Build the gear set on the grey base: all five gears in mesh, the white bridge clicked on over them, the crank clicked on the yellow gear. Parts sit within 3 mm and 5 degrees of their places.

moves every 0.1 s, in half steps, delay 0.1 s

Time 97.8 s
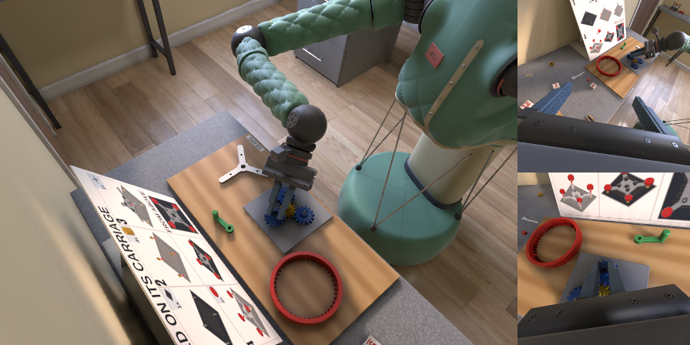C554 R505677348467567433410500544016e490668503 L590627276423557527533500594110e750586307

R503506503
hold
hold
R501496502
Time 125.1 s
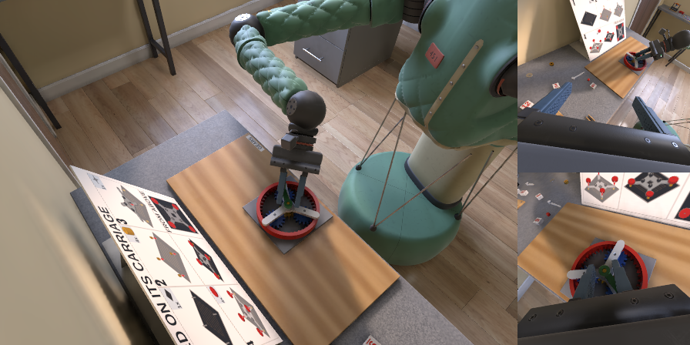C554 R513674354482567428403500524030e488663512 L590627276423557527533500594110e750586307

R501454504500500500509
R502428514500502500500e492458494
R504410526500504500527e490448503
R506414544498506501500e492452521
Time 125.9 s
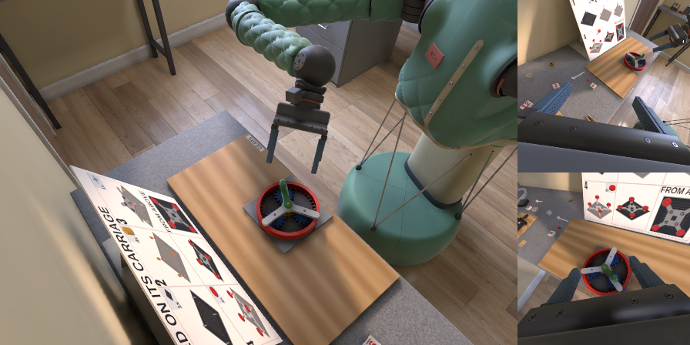C554 R514650365477565428405500530089e486649519 L590626276423557527533500594110e750586307

R505462542498506501506
R503472530498504501500
R503480522
R502490512
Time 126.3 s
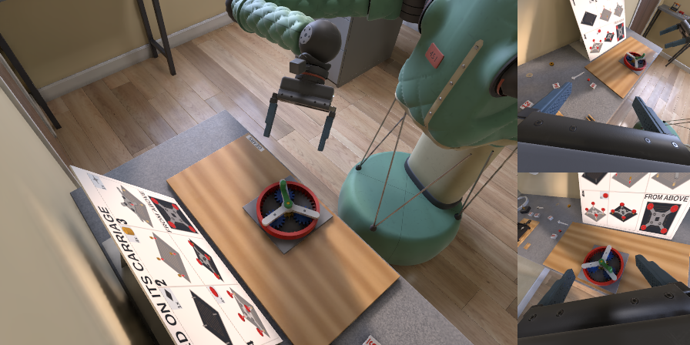C554 R515642374474564428406500534110e486646525 L590627276423557527533500594110e750586307

hold
hold
hold
R501496502
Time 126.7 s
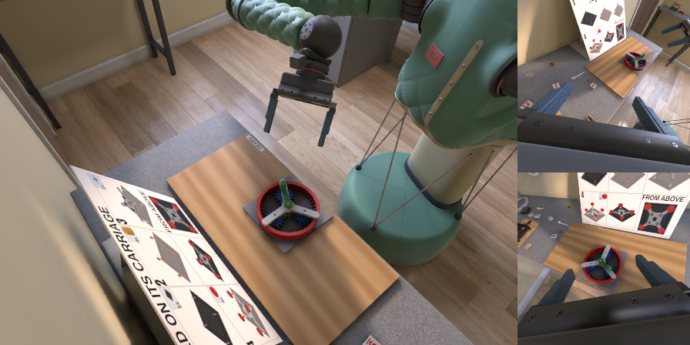C554 R515641375474564428406500534110e486645526 L590627276423557527533500594110e750586307

hold
hold
hold
hold
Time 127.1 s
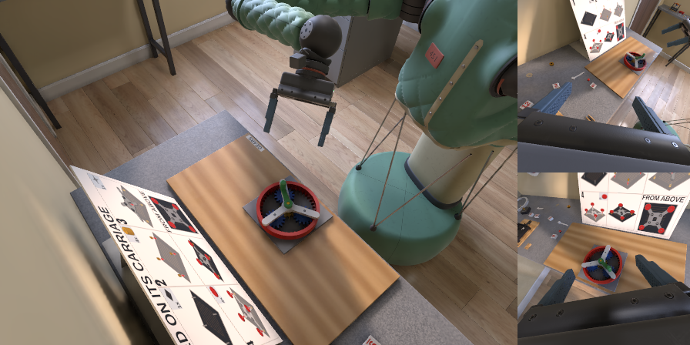C554 R515641375474564428406500534110e486645526 L590627276423557527533500594110e750586307

hold
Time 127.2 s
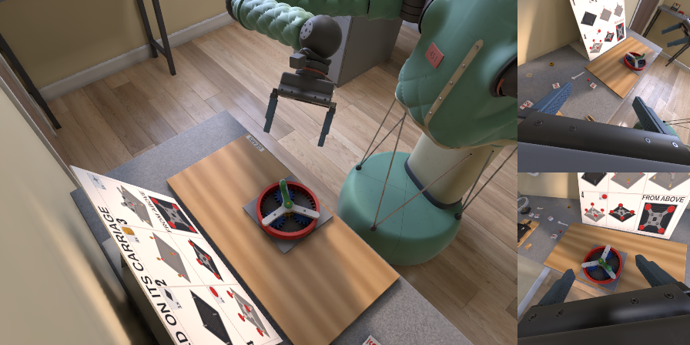C554 R515641375474564428406500534110e486645526 L590627276423557527533500594110e750586307

hold
hold
hold
hold
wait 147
done
